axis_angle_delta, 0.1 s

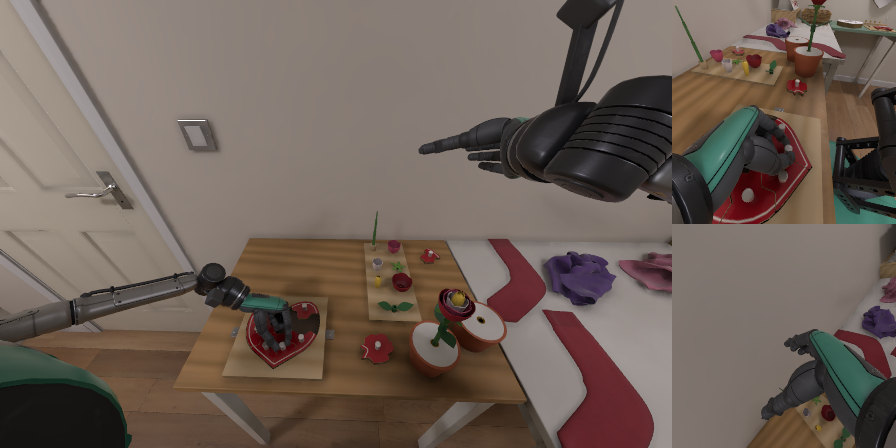R 517 -64 457, 63 67 -39, 71 -70 -6, 96, tips 15 -12 123, 21 106 124, 4 106 125, -13 107 122, -28 104 102. L 319 218 38, -47 -41 -78, -66 75 0, 3, tips 15 -33 125, 16 -57 126, 6 -44 67, -10 -42 59, -22 -40 54. Camera 113 23 580, 76 21 -61, 26 -97 -2

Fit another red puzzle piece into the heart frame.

right position: 0.0 0.0 0.0
left position: 0.0 0.0 -0.2; gripper: 0.0; thumb: 0.0 -0.7 -0.2; index: 0.2 0.7 -0.2; middle: 0.0 0.0 0.0; ring: 0.0 0.1 0.1; little: 0.0 0.0 0.0
